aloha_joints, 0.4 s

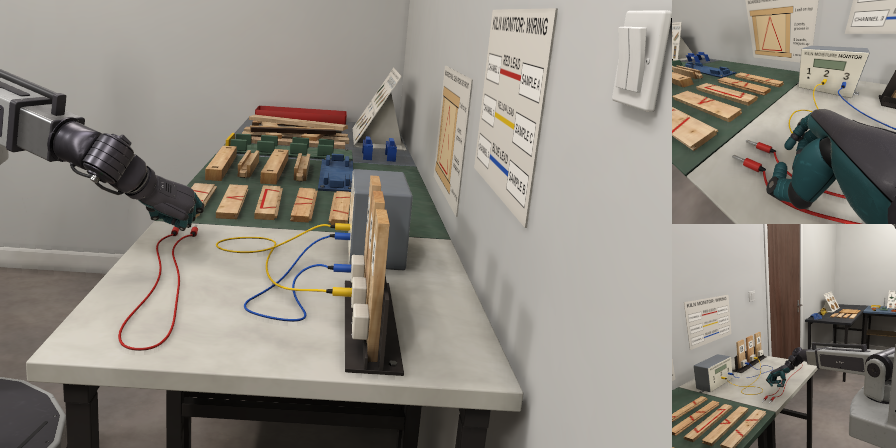R joints 18 79 62 52 -73 -39, 613 1 47, -21 57 -79, 94 35 0, 7, tips 18 29 104, 18 67 106, 6 36 86, -8 32 78, -18 32 70. Torso joints 604. Base. Camera 1142 -1339 467, -14 95 -28, 98 17 6
[0.313, 1.372, 0.062, 0.912, -1.271, -0.681, 0.07, 0.018, 0.029, 0.104, 0.018, 0.067, 0.106, 0.006, 0.036, 0.086, -0.008, 0.032, 0.078, -0.018, 0.032, 0.070, 0.604, 0.000, 0.000, 0.000]

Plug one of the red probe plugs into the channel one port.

[0.256, 1.346, 0.032, 0.866, -1.138, -0.659, 0.07, 0.017, 0.029, 0.105, 0.017, 0.067, 0.105, 0.006, 0.036, 0.087, -0.008, 0.032, 0.078, -0.018, 0.033, 0.071, 0.604, 0.000, 0.000, 0.000]
